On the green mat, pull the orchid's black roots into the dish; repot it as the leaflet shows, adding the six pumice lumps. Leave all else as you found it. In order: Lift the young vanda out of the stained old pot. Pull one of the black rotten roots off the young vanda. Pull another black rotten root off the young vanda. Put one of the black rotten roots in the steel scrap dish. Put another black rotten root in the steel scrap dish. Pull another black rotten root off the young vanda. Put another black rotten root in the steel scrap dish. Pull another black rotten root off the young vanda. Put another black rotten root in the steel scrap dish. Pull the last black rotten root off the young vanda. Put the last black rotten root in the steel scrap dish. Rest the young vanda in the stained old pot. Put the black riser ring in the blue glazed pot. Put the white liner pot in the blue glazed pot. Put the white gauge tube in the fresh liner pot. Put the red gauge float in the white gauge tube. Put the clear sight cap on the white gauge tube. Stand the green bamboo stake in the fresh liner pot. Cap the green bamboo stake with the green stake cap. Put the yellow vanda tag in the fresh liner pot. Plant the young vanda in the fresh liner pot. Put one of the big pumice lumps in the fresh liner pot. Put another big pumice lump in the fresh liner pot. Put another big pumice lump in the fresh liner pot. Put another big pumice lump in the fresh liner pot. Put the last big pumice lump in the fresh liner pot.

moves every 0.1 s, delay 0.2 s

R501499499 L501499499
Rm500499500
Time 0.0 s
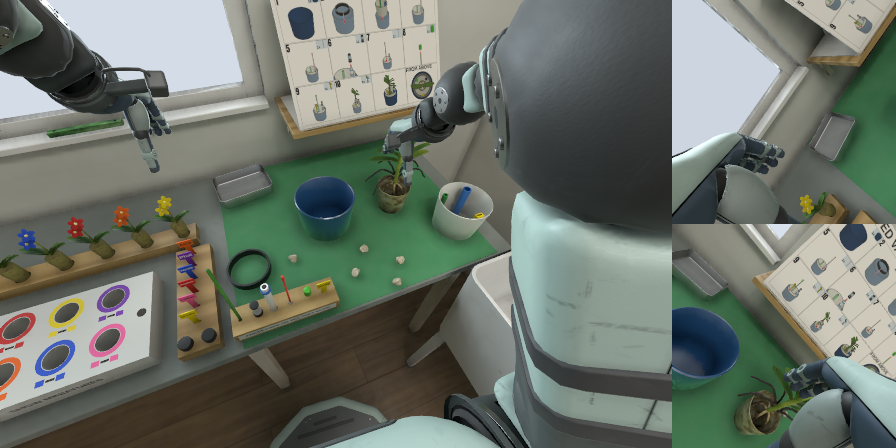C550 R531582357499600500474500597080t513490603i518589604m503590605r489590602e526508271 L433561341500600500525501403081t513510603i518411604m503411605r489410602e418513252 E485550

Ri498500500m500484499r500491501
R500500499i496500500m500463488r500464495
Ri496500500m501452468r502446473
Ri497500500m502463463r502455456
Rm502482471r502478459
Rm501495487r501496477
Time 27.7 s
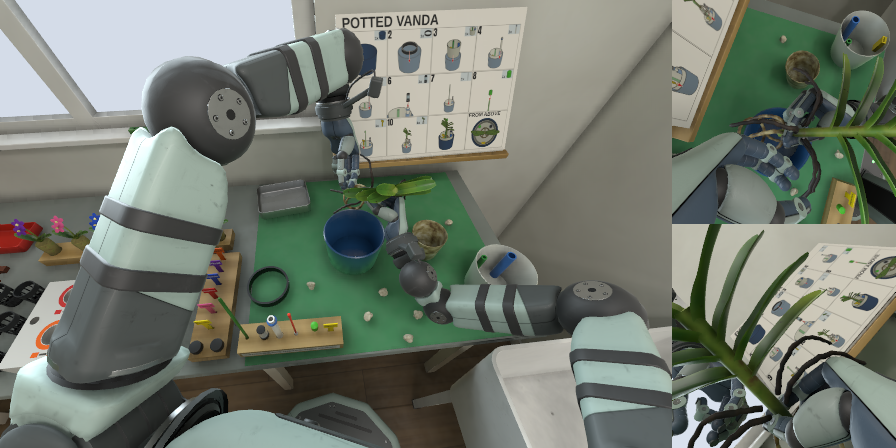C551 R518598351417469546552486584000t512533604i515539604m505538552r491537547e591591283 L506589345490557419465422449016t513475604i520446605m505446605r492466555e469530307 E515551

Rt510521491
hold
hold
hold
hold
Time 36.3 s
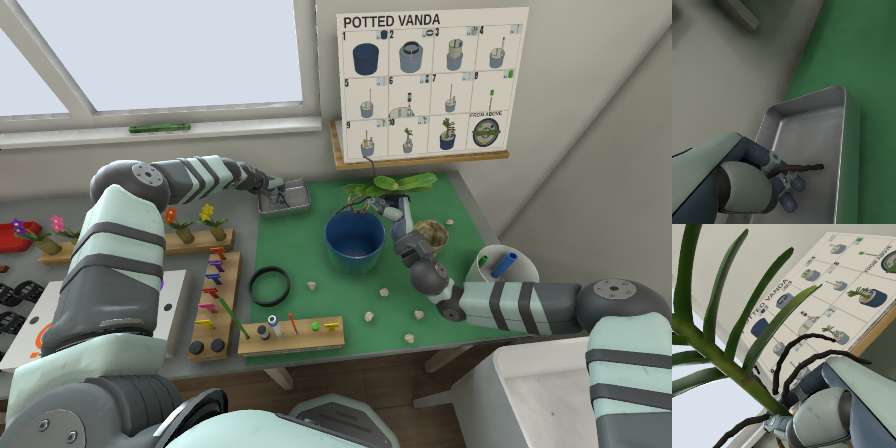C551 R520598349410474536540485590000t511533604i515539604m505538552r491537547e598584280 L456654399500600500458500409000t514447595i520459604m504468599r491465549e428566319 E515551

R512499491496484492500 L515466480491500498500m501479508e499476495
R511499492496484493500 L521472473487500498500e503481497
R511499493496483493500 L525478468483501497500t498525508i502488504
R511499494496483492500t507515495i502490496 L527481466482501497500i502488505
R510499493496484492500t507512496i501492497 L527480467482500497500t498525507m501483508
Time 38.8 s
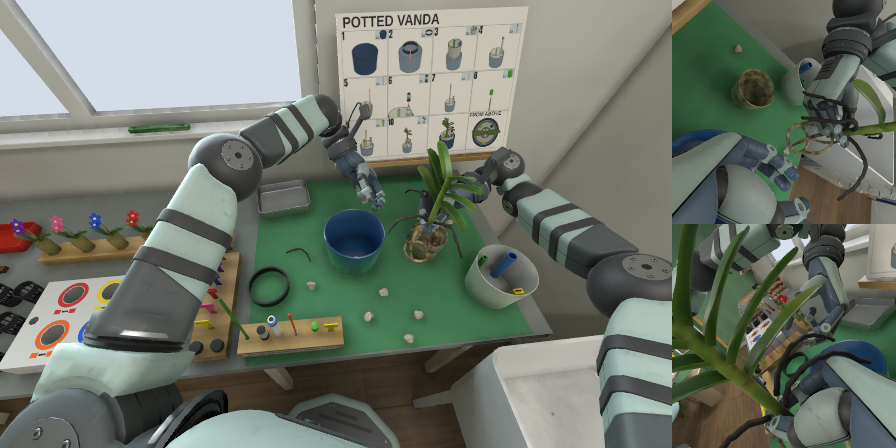C551 R544600328455519413418531549000t509534604i515540604m505538552r491537547e593576284 L524597343518502402441420487016t513475604i520446605m505446605r491466555e467560320 E515551

L506495484
hold
L498500498
hold
hold
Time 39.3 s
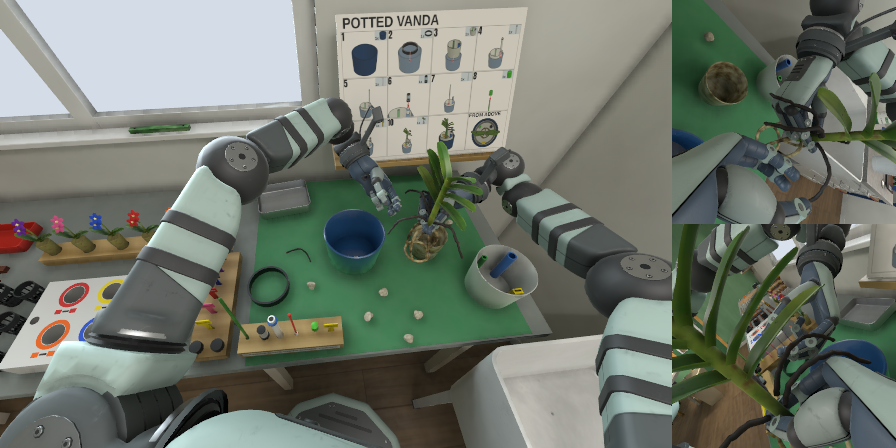C551 R544600328455519413418531549000t509534604i515540604m505538552r491537547e593576285 L528595337518495402440420493016t513475604i520446605m505446605r491466555e467559320 E515551

hold
R498499497
R498499497 L498500498
hold
hold
R499499498
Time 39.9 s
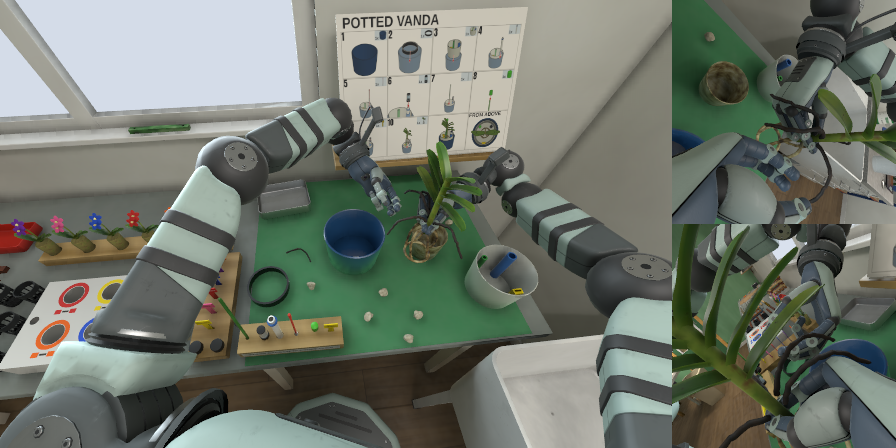C551 R543600328455519413418531549000t509534604i515540604m505538552r491537547e593576285 L527595337518495402440420493016t513475604i520446605m505446605r491466555e467559320 E515551

hold
Rt508520492i504482490 L501499492499499500500
L506499483497498501500
L507498477497498501500
Rt508521491 L505498476
L503498482
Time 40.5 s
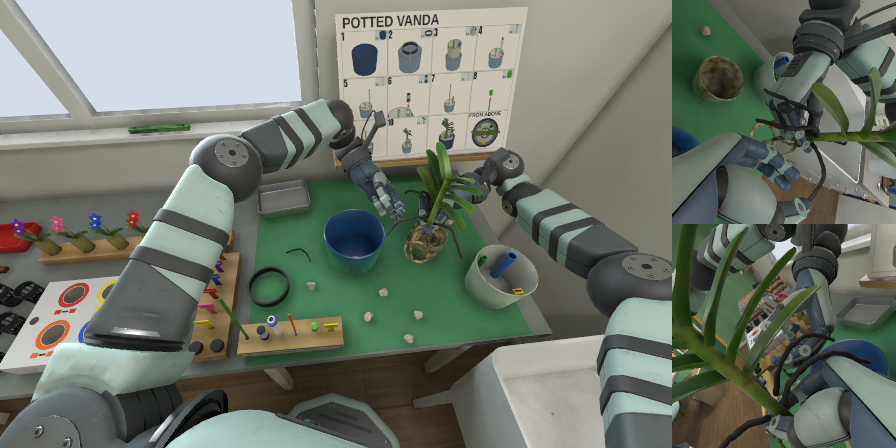C551 R543600328455519413418531549000t509533604i515538604m505538552r491537547e593576284 L529595332520492402441419494016t513475604i520446605m505446605r491466555e463558320 E515551

L501499491
hold
hold
Lt500499500i500502500m501501500
Lt500496500i500505500m501504500
Lm500505500
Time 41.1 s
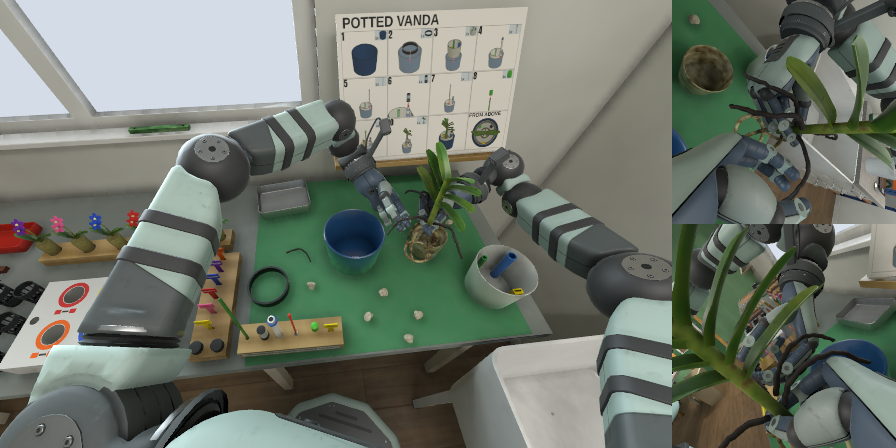C551 R543600328455519413418531549000t509533604i515538604m505538552r491537547e593576285 L530594328521492402441419494016t513475604i520447605m505446605r491466555e460559321 E515551

Lt500496500i500505500m500505500
Lt500496500i500505500m500505500
Lt500496500i500505500m500505500
Lt500496500i500506500m500505500
Lt500496500i500504500m500505500
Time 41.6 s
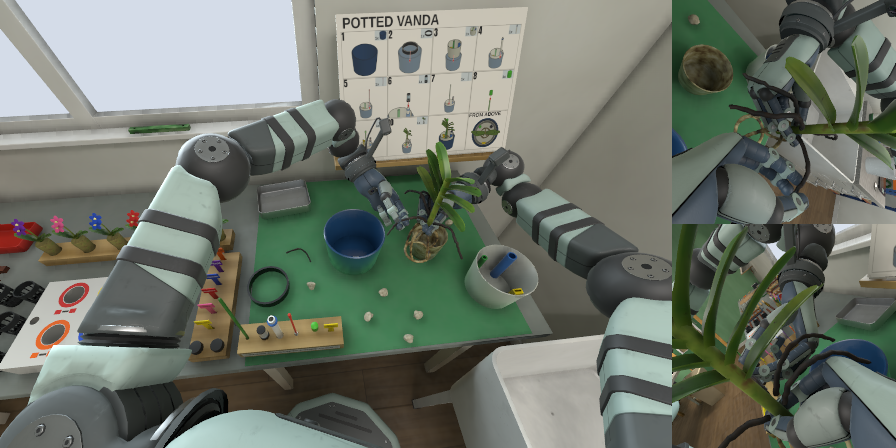C551 R543600328455519413418531549000t509533604i515538604m505538552r491537547e593576285 L530594328520492402441419494004t513470604i520454606m505453605r491466555e460559321 E515551

Lt502480492i498511495m499509495r500500499
Lt506462475i495520488m498518487r500500497
Lt510453458i492527481m497524480
Rt508521491 L499499498t509457461i493524483m498520484
Lt508462465i493524484m498515488r500500498
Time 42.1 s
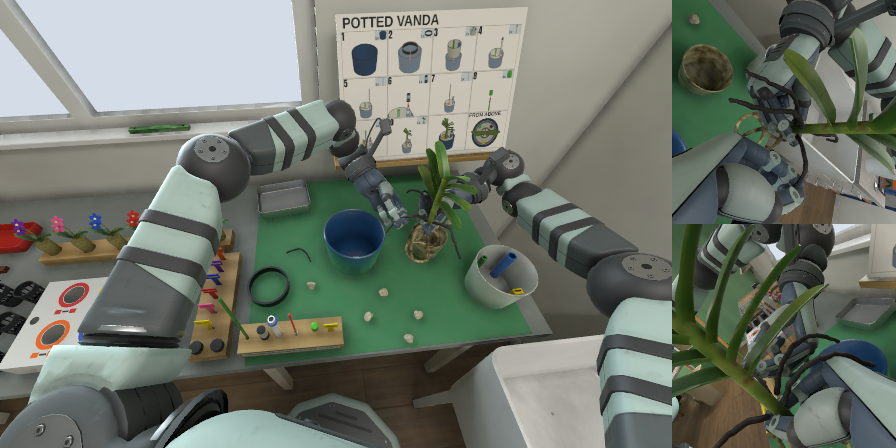C551 R544600328455519413419531549000t510534604i515539604m505538552r491537547e593576285 L530594327520492402441419494000t513459601i519459604m504464600r491466553e460559321 E515551

Rm500500501 Lt509469472i494521486m499510494r500500498
Lr500500498
L499499499t509469471i494521486r500500498
L496496499t509468471m499510492r500500498
L492493499i493522486r500499498
L490491498i493523485m499511492r500499498
